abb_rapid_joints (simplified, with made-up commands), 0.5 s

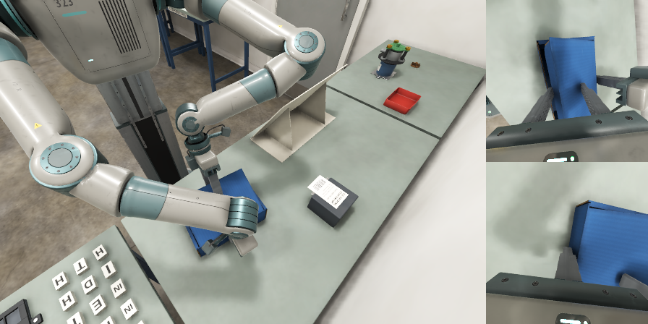R joints 67 -4 -92 45 -97 81 -38, 634 63 39, -21 1 -98, -98 3 21, 0. L joints 76 27 -110 123 -136 80 14, 504 79 114, 34 -1 -94, 94 -3 34, 70. Torso joints 907. Base. Camera 856 -40 723, -53 34 -78, 55 84 -1
T_ROB_R: MoveAbsJ [67.3,-4.4,-92.1,45.2,-96.8,81.0,-38.1], v10, fine, tool0;
T_ROB_R: g_MoveTo 0.0;
T_ROB_L: MoveAbsJ [75.8,26.6,-109.9,123.5,-135.6,80.5,14.4], v10, fine, tool0;
T_ROB_L: g_MoveTo 69.5;
Set_torso [906.7];
Set_base [0.0,0.0,0.0];

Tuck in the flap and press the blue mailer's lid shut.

T_ROB_R: MoveAbsJ [67.2,-4.6,-92.2,44.5,-96.7,81.0,-38.6], v10, fine, tool0;
T_ROB_L: MoveAbsJ [76.7,25.8,-108.2,112.1,-114.7,73.2,0.4], v100, fine, tool0;
T_ROB_L: g_MoveTo 61.7;
Set_torso [907.6];
